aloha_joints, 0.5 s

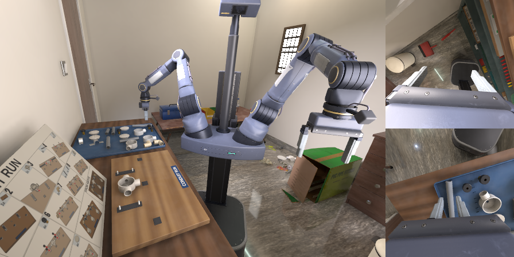R joints -7 -38 -102 102 -40 53 -19, -116 -565 75, 1 0 -100, 91 42 1, 30. L joints 2 21 -1 83 -20 75 3, 484 299 236, 0 0 -100, 0 -100 0, 110. Torso joints 532. Base. Camera 1002 16 478, -91 -19 -36, -22 98 4
[0.032, 0.371, -0.016, 1.454, -0.355, 1.317, 0.044, 1.00, -0.122, -0.655, -1.779, 1.786, -0.705, 0.926, -0.328, 0.28, 0.532, 0.000, 0.000, 0.000]

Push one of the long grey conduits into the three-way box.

[0.032, 0.370, -0.016, 1.455, -0.355, 1.316, 0.044, 1.00, -0.161, -0.672, -1.820, 1.795, -0.737, 0.891, -0.302, 0.28, 0.532, 0.000, 0.000, 0.000]
